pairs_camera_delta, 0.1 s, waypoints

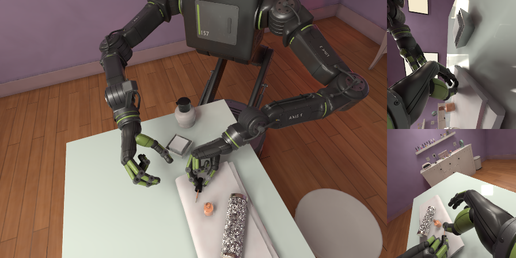R -78 97 577, 80 59 9, -46 71 -53, 46, tips 15 17 124, 24 77 125, 6 78 125, -10 40 66, -22 39 60. L 19 146 675, -20 97 13, 98 21 -6, 9, tips 14 -34 125, 24 -59 126, 5 -58 126, -9 -41 57, -21 -41 52. Camera 655, -7 -63 -78

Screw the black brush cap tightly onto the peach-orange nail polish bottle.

R: position x=+0 y=+0 z=+0 rotation rx=+0.5 ry=-0.3 rz=+0.6 grip=-1 thumb thumb_x=+0 thumb_y=+0 thumb_z=+0 index index_x=+0 index_y=+0 index_z=-1 middle middle_x=+0 middle_y=-1 middle_z=+0 ring ring_x=+0 ring_y=+0 ring_z=+0 little little_x=+1 little_y=+1 little_z=+0 | L: position x=-1 y=-9 z=-13 rotation rx=-0.1 ry=-0.3 rz=-0.4 grip=-9 thumb thumb_x=+3 thumb_y=-21 thumb_z=-7 index index_x=-2 index_y=+11 index_z=-4 middle middle_x=+0 middle_y=+10 middle_z=-5 ring ring_x=+0 ring_y=+0 ring_z=+0 little little_x=+0 little_y=+0 little_z=+0
